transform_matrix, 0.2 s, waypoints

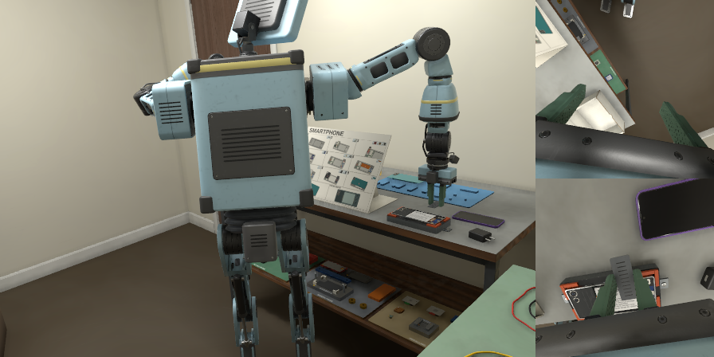R 0 -589 66, -1 1 -100, -68 -73 0, 25. L 400 163 364, 0 0 -100, 0 100 0, 110. Base. Camera -1404 -126 613, 96 7 -29, 4 -100 -9
right matrix: 0.731 -0.682 -0.011 0.000 -0.682 -0.731 0.011 -0.589 -0.016 0.000 -1.000 0.066; gripper: 0.025
left matrix: -1.000 0.000 -0.002 0.400 0.000 1.000 -0.003 0.163 0.002 -0.003 -1.000 0.364; gripper: 0.110
base: 0.000 0.000 0.000

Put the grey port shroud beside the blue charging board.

right matrix: 0.705 -0.710 0.002 -0.045 -0.710 -0.705 -0.001 -0.578 0.002 -0.001 -1.000 0.060; gripper: 0.022
left matrix: -1.000 -0.001 -0.002 0.400 -0.001 1.000 -0.003 0.163 0.002 -0.003 -1.000 0.364
